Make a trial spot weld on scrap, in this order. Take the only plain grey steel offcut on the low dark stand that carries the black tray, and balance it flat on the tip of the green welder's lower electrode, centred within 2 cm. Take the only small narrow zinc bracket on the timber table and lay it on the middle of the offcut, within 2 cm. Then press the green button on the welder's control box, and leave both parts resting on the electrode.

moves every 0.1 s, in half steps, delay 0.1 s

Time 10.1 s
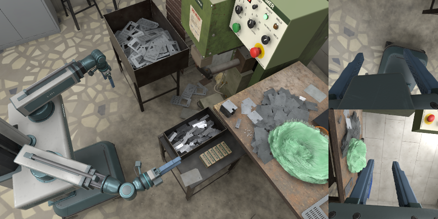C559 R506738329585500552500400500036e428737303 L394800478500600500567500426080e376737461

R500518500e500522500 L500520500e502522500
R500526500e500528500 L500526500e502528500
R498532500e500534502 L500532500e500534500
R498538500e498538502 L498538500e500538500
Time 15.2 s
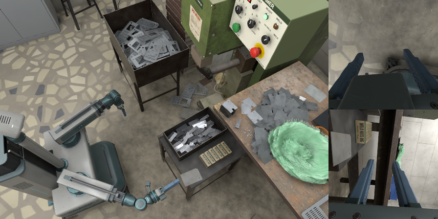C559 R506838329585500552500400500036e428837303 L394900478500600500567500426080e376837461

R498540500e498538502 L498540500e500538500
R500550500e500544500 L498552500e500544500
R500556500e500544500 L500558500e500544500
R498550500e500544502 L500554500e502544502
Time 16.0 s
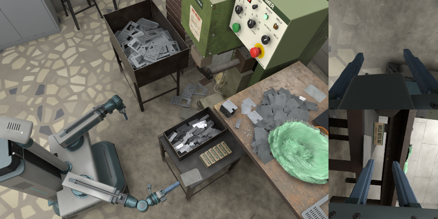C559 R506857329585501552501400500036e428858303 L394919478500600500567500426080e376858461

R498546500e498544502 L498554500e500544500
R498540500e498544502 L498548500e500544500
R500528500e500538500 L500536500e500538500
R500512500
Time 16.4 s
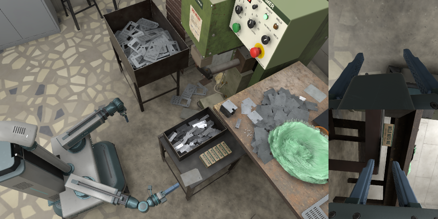C559 R506866329585501552501400500036e428865303 L394928478500600500567500426080e376865461

hold
hold
hold
hold
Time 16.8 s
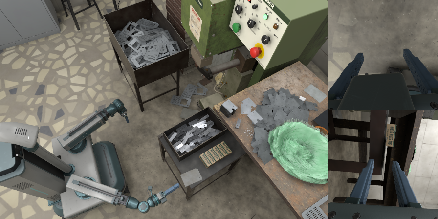C559 R506868329585500552500400500036e428867303 L394930478500600500567500426080e376868461

R509496505
R523494511500502498500
R530494517
R532494517500500498500
R532496517
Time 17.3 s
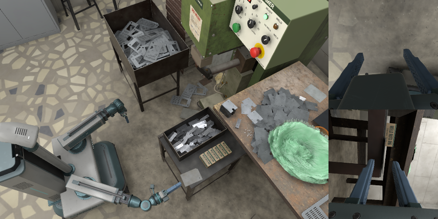C559 R511867331586499551499400500036e434867306 L394930478500600500567500426080e376867461

R526496516
R519498511
R513498508
hold
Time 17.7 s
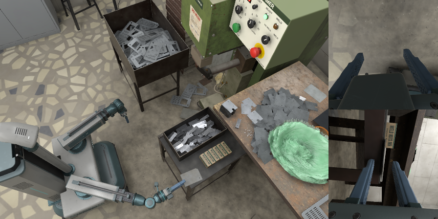C559 R516867334586499552499400500036e438867307 L394930478500600500567500426080e376867461

hold
R498498500500500500464
hold
hold
R500496500
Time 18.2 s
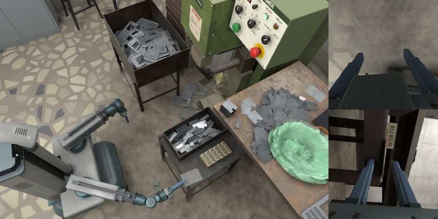C559 R517867335586499552499400500036e438867308 L394930478500600500567500426080e376867461

hold
hold
hold
hold
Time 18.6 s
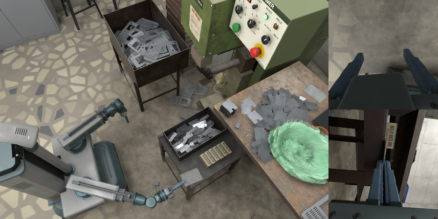C559 R517867335586499552499400500001e438867308 L394930478500600500567500426080e376867461

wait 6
R500494498
R500490498e500494500 L500492500e500494500
R500482500e500486500 L500484500e500486500
R498474502e500478502 L498476500e500478500
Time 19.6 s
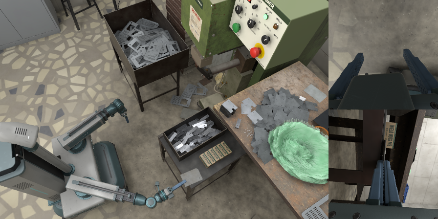C559 R517866335586499552499400500001e439867308 L394929478500600500567500426080e376867461

R498468500e500472500 L498470500e500472500
R500460500e500464500 L500462500e500464500
R500454500e500460500 L500456500e502460502
R500448500e500458500 L500450500e500458500
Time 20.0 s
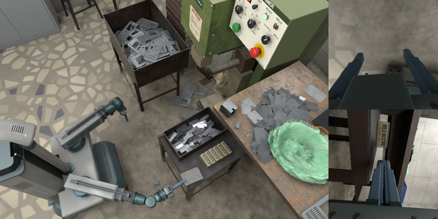C559 R517858335586499552499400500001e439858308 L394921478500600500567500426080e376858461

R498442500e500456500 L500444500e500456500
R498440500500500500500e500456500 L500440500e500456500
R498442500e500456500 L498440500e500456500
R500448500e500456500 L498442500e500456500
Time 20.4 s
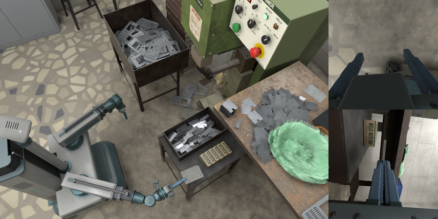C559 R517848335586497552497400499001e439851308 L394912478500600500567500426080e376851461

R500448500e500456500 L500440500e500456500
R500448500e500456500 L500442500e502456502
R498450500e500456500 L500442500e500456500
R498446500e500456500 L500440500e500456500
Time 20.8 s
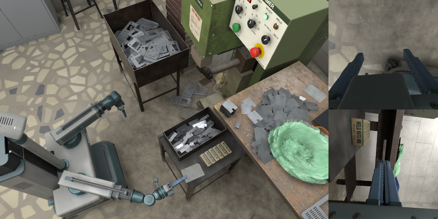C559 R517838335586497552497400499001e439841308 L394902478500600500567500426080e376841461

R498448500e500456500 L500442500e500456500
R500450500e500456500 L498442500e500456500
R500448500e500456500 L498442500e500456500
R498448500e500456500 L500442500e500456500
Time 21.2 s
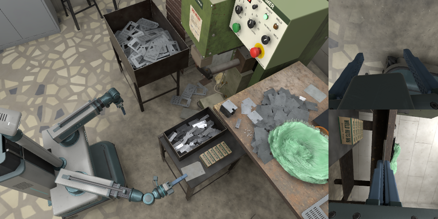C559 R517828335586497552497400499001e439831308 L394892478500600500567500426080e376831461

R498448500e498456500 L500440500e502456500
R498446500e500456500 L500440500e500456500
R500446500e500456500 L498440500e500456500
R500448500e500456500 L498440500e500456500
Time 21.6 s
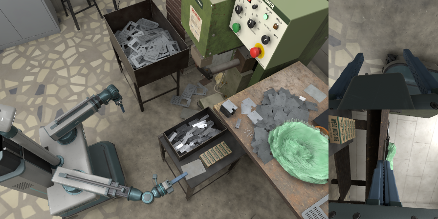C559 R517818335586497552497400499001e439821308 L394882478500600500567500426080e376821461

R498448500e500456500 L500440500e500456500
R498448500e498456500 L500440500e502456502
R498448500e500456500 L498442500e500456500
R498450500e500456500 L498442500e500456500
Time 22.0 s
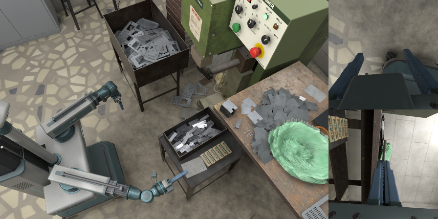C559 R517808335586497552497400499001e439811308 L394872478500600500567500426080e376811461

R498448500e500456500 L500442500e502456500
R500446500e500456500 L500440500e502456500
R500448500e500456500 L500442500e500456500
R498448500e500456500 L498440500e500456500
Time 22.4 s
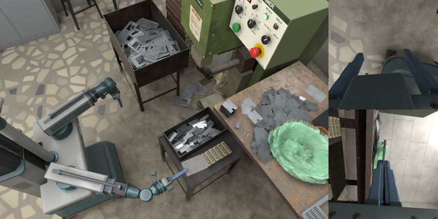C559 R517797335586497552497400499001e439798308 L394861478500600500567500426080e376798461

R498448500e500456500 L498440500e500456500
R498448500e500456500 L498442502e500456502
R498448500e500456500 L500442502e502456502
R498450500e500456500 L500444500e502456500
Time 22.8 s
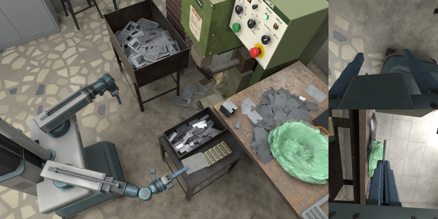C559 R517788335586497552497400499001e439791308 L394852478500600500567500426080e376791461

R500456500e500456500 L500450498e500456500
R500464500e500460500 L498458500e500460500
R498472500e500472500 L498470500e500472500
R498480500e498484500 L498482500e500484500
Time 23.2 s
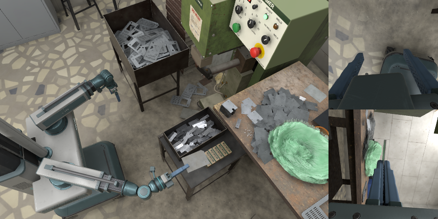C559 R517780335586499552499400500001e439781308 L394843478500600500567500426080e376781461

R498488500e500492500 L500490500e502492500
hold
hold
hold
R498494516500498498500
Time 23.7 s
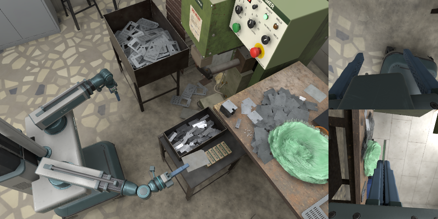C559 R517779335586499552499400500001e439779308 L394842478500600500567500426080e376779461

R497494536500496498500
R496494556500494498500
R495492572502494498500
R495492586502492498500
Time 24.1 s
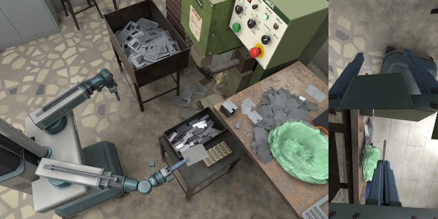C559 R517778344584498554498400499001e439779312 L394842478500600500567500426080e376779461

R492492596500490498500
R491494600500490498500
R491494600500490498500
R495492598500488498500
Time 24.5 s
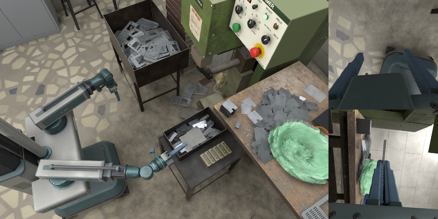C559 R515777368579497561497400499001e440779329 L394842478500600500567500426080e376779461

R499492599502488498500
R501494599502490498500
R501494599500490498500
R501494599500490498500
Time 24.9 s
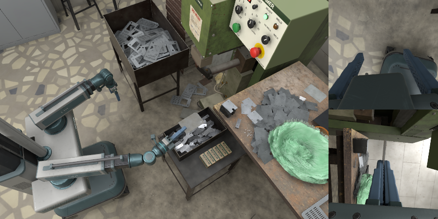C559 R515776387575495566496400498001e443779340 L394842478500600500567500426080e376779461

R501494599500490500500
R502496597502490500500
R504496598502490500500
R504494598500492498500
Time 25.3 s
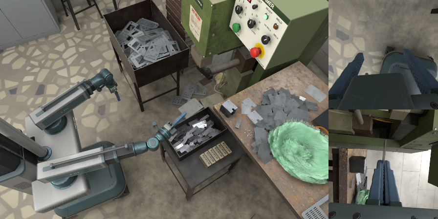C559 R516776412569495572496400497001e449779359 L394842478500600500567500426080e376779461

R504494598500492498500
R501496599500490500500
R502496597500492500500
R500496597500492500500
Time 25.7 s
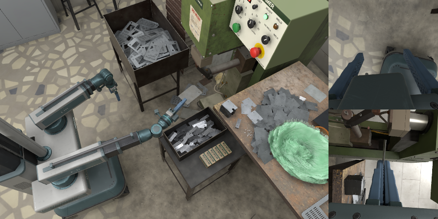C559 R517776432565495575496400496001e453779372 L394842478500600500567500426080e376779461

R498496597502492500500
R498496597502492500500
R499496591500492500500
R498496579
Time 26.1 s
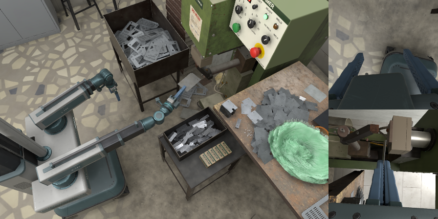C559 R517776456560495579497400496001e458779393 L394842478500600500567500426080e376779461

R497496562500496500500
R495494544
R498494526500498500500
R498496512
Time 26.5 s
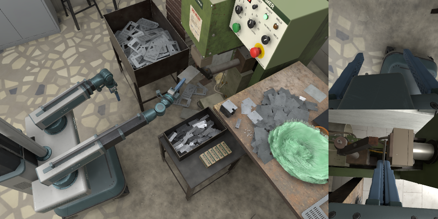C559 R517776467559495581497400496001e459779402 L394842478500600500567500426080e376779461

R498496502500498500500
hold
hold
hold
hold
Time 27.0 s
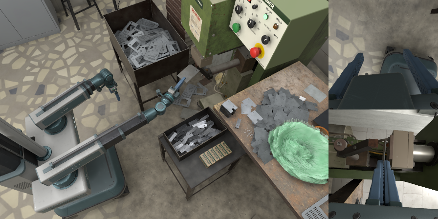C559 R517776467558495581497400496001e459779402 L394842478500600500567500426080e376779461

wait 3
R504494511
R511494524
R517496537
R522496546
R527496549
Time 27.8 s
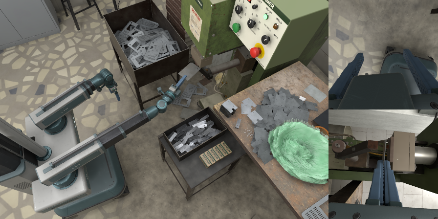C559 R519776472558495581497400496001e462779406 L394842478500600500567500426080e376779461

R531496547
R528498541
R523498534
R519498525500502500500
